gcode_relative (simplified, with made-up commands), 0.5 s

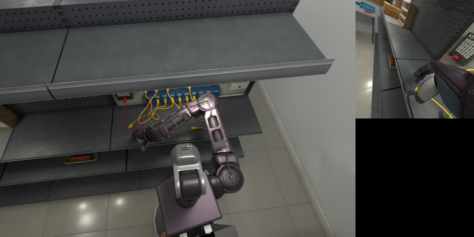R 402 153 1122, -10 25 -96, 80 59 7, 27, tips 13 20 104, 18 59 105, 3 59 105, -11 59 102, -23 61 92. Base. Camera -5 39 2001, 48 -13 -87, -28 -96 -1

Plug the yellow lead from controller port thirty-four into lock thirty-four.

G91 G1 X27.3 Y-19.1 Z-27.6 A0.0 B0.0 C0.0 S26.5
